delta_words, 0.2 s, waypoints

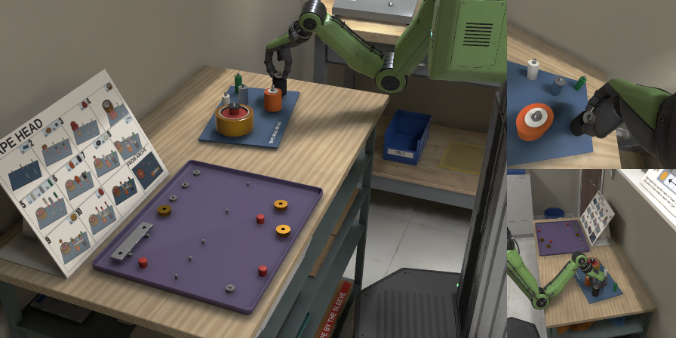R 61 832 1830, 0 100 0, -76 0 65, 25, tips 16 26 125, 24 65 126, 6 67 126, -10 43 56. Base. Camera 918, -1 54 84, 100 2 0

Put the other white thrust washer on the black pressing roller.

R up 6 tipaway 0 open 6t500497500i500504500m500504500r500500500 B500500500
